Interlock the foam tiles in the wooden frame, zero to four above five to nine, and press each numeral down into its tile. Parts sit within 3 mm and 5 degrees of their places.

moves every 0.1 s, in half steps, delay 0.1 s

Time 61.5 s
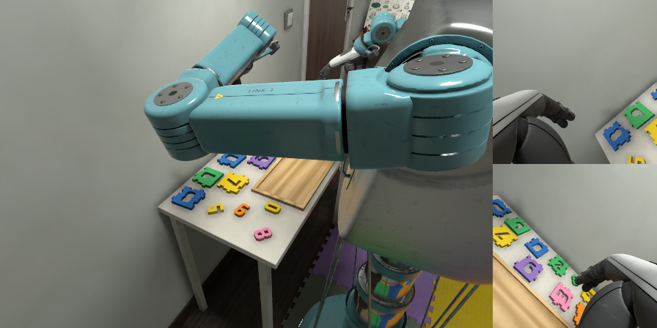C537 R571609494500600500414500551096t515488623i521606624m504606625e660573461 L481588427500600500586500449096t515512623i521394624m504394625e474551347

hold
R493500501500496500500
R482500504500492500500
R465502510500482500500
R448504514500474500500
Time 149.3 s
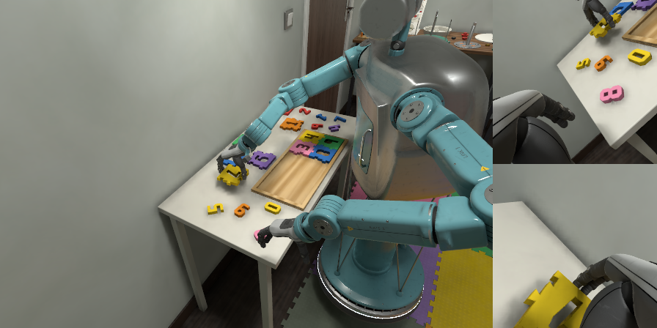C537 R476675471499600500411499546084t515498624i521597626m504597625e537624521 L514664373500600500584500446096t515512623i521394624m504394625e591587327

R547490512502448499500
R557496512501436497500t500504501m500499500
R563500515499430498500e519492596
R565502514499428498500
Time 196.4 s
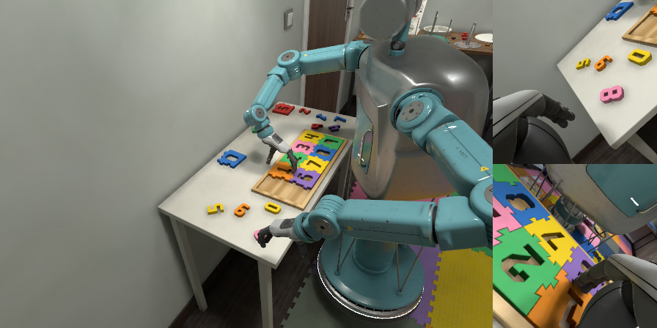C537 R522682486497600493584498446096t515490624i521603625m504603626e538608553 L514664373500600499584500446096t515512623i521394624m504394625e591587327

R500492500
R500480500
R498472501
R500474500
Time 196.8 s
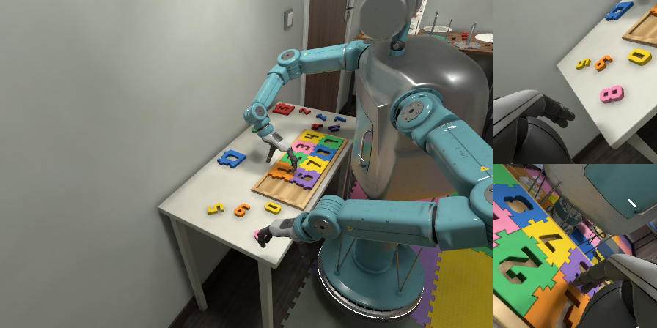C537 R522680486497600493584498446096t515490624i521603625m504603626e538607553 L514664373500600499584500446096t515512623i521394624m504394625e591587327

R500482500
hold
hold
hold
R502494511500504500500t500497499i500504499m500504500
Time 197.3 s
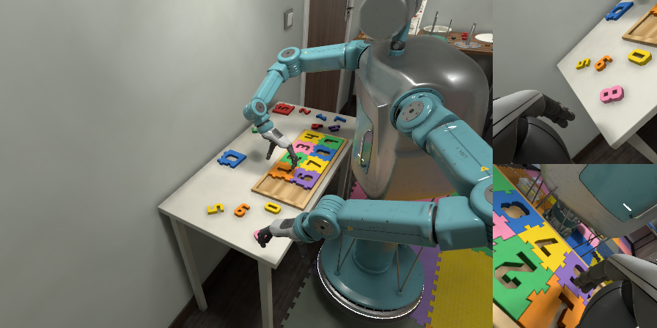C537 R522677486497600493584499446096t515490624i521603625m504603626e538605554 L514664373500600499584500446096t515512623i521394624m504394625e591587327

R502488525499508498500e511486527
R505488547499516498500t500497499m500503499e522482548
R510490568501524497500
R512492593501532497500
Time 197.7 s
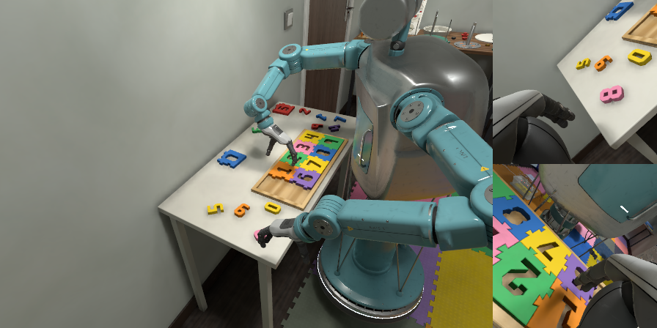C537 R522675491497600493580498440096t515488623i521605624m504607625e541603560 L514664373500600500584500446096t515512623i521394624m504394625e591587327

R513494612501538497500
R514498621501540497500e587486589
R515500622501542494500e591484578
R516500624502542496500e595486569
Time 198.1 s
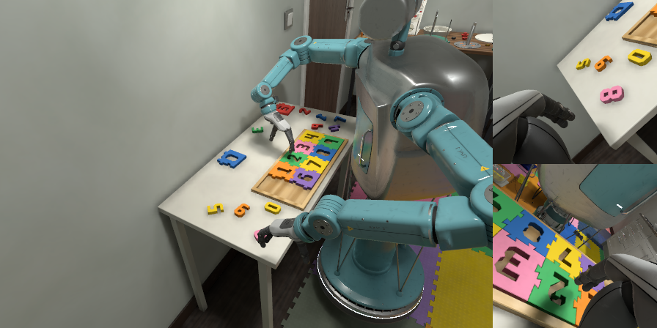C537 R525673514497600494562497421096t515487623i521605624m504607625e556601579 L514664373500600500584500446096t515512623i521394624m504394625e591587327

R516502624502542496500e595490559
R516500624501542497500e592490547
R516500624501542497500e584490535
R516500624502544496500
